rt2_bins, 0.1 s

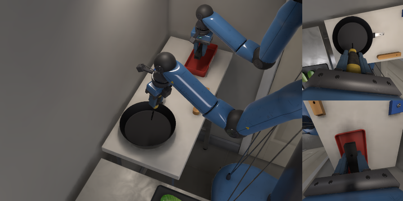R 389 -423 102, 0 0 -100, 96 -29 0, 30. L 548 8 222, 16 -7 -99, -60 -80 -3, 30. Camera 429 885 1279, 10 -64 -77, -99 -13 -2

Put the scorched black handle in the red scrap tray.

0 128 127 128 128 128 128 201 128 128 128 128 128 128 201
